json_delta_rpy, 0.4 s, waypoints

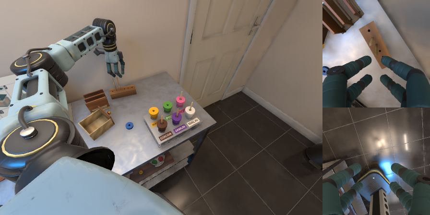R 479 -449 976, 0 -1 -100, -64 -77 1, 48, tips 19 -32 131, 19 32 132, -19 32 131, -19 -32 131. L 459 583 1004, 0 0 -100, 90 44 0, 15, tips 19 15 131, 19 -16 131, -19 -15 131, -19 15 131. Base. Head 36 50. Camera 116 46 1422, 52 38 -77, 59 -81 0

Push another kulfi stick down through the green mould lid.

{"right": {"position": {"x": -0.1, "y": -0.1, "z": 0.0}, "thumb": {"thumb_x": 0.2, "thumb_y": 0.2, "thumb_z": -0.2}, "index": {"index_x": 0.0, "index_y": -0.1, "index_z": 0.1}, "middle": {"middle_x": 0.0, "middle_y": -0.1, "middle_z": 0.1}, "ring": {"ring_x": 0.0, "ring_y": 0.1, "ring_z": 0.1}}, "left": {"position": {"x": 0.0, "y": -0.9, "z": -45.2}, "rotation": {"roll": 0.4, "pitch": 0.4, "yaw": 0.0}, "thumb": {"thumb_x": 0.0, "thumb_y": 0.1, "thumb_z": 0.0}, "index": {"index_x": 0.0, "index_y": -0.5, "index_z": -0.2}, "middle": {"middle_x": 0.0, "middle_y": -0.1, "middle_z": -0.1}, "ring": {"ring_x": 0.0, "ring_y": -0.2, "ring_z": -0.1}}, "base": {"forward": 0.2, "left": -0.1, "turn_left": 0.0}}
